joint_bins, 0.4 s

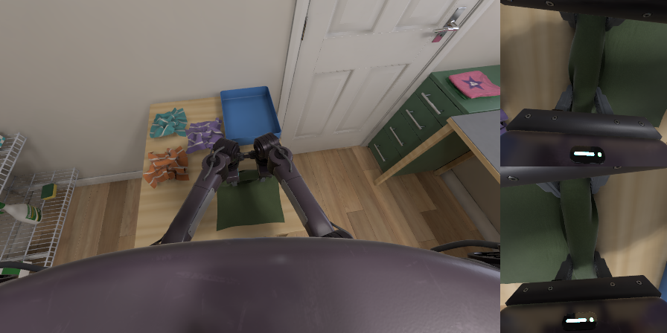R joints 12 -5 -17 73 -9 -86 -69, 490 -63 775, 0 3 -100, 99 11 0, 37. L joints 10 -5 -20 76 -3 -86 -59, 476 49 777, 0 -4 -100, -99 -12 0, 39. Torso joints 816. Base. Camera 121 -3 1509, 49 -2 -87, -4 -100 0

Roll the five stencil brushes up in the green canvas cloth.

116 137 120 147 130 142 132 85 120 140 113 143 133 141 135 81 128 128 128 128
